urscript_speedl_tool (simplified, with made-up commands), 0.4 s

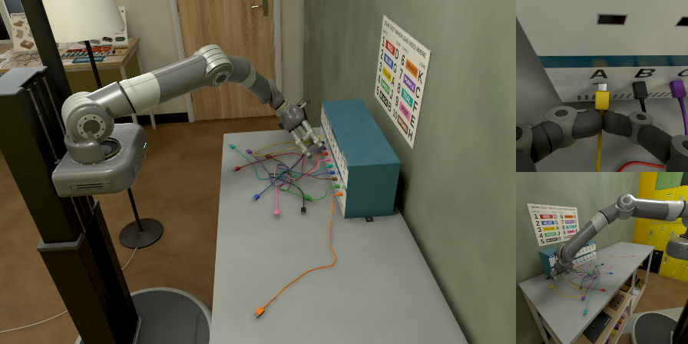R 187 826 1463, 67 74 -10, -7 -7 -99, 0, tips 0 -12 159, 30 109 169, 0 8 161, -30 110 168. Base. Camera 893, -3 55 83, 100 5 0

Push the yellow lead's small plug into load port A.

speedl(in_tool([-0.003, -0.003, 0.008, 0.00, 0.00, 0.00]), a=5)
rq_move(255)
set_thumb([0.000, 0.000, 0.000])
set_index([0.000, 0.000, 0.000])
set_middle([0.000, 0.000, 0.000])
set_ring([0.000, 0.000, 0.000])
set_base([0.000, 0.000, 0.000])
